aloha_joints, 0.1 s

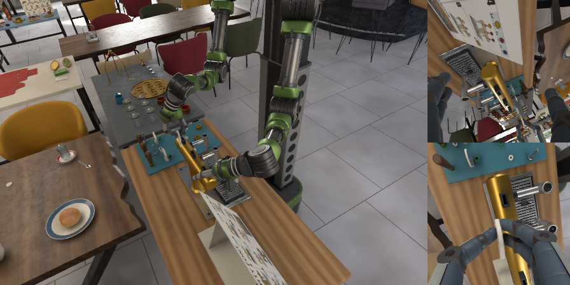R joints -34 25 89 -29 -93 -139, 559 39 291, -11 -7 -99, -96 27 9, 0, tips 0 -8 144, 12 8 146, -12 8 146. L joints 34 22 84 65 -91 133, 584 360 293, 7 -54 -84, 83 -44 35, 126, tips 0 75 146, 12 -74 147, -12 -74 147. Torso joints 755. Base. Camera 893 893 1003, -39 -65 -66, -82 57 -8
[0.595, 0.382, 1.460, 1.127, -1.589, 2.327, 1.00, 0.000, 0.075, 0.146, 0.012, -0.074, 0.147, -0.012, -0.074, 0.147, -0.595, 0.441, 1.554, -0.507, -1.615, -2.431, 0.00, 0.000, -0.008, 0.144, 0.012, 0.008, 0.146, -0.012, 0.008, 0.146, 0.755, 0.000, 0.000, 0.000]

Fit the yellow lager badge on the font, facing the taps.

[0.595, 0.381, 1.460, 1.127, -1.589, 2.327, 1.00, 0.000, 0.075, 0.145, 0.012, -0.074, 0.147, -0.012, -0.074, 0.147, -0.689, 0.535, 1.427, -0.511, -1.605, -2.341, 0.00, 0.000, 0.012, 0.132, 0.012, -0.009, 0.137, -0.012, -0.009, 0.137, 0.755, 0.000, 0.000, 0.000]
